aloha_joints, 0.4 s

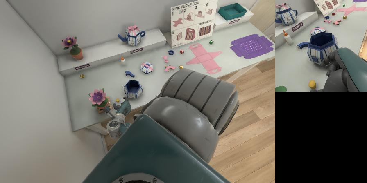R joints -18 11 -33 100 -59 -87 163, 350 -178 79, 72 -17 -67, -24 -97 0, 38, tips 15 10 125, 15 83 126, 6 44 74, -10 40 66, -21 39 59. Torso joints 905. Base. Head -50 65. Camera 90 -49 804, 27 -32 -91, -76 -65 0
[-0.318, 0.185, -0.580, 1.740, -1.029, -1.526, 2.844, 0.40, 0.015, 0.010, 0.125, 0.015, 0.083, 0.126, 0.006, 0.044, 0.074, -0.010, 0.040, 0.066, -0.021, 0.039, 0.059, 0.905, 0.000, 0.000, 0.000, -0.870, 1.134]

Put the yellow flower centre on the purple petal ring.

[-0.247, 0.163, -0.541, 1.648, -0.953, -1.491, 2.792, 0.28, 0.015, 0.019, 0.125, 0.015, 0.074, 0.126, 0.006, 0.044, 0.073, -0.010, 0.040, 0.066, -0.021, 0.039, 0.059, 0.905, 0.000, 0.000, 0.000, -0.869, 1.133]
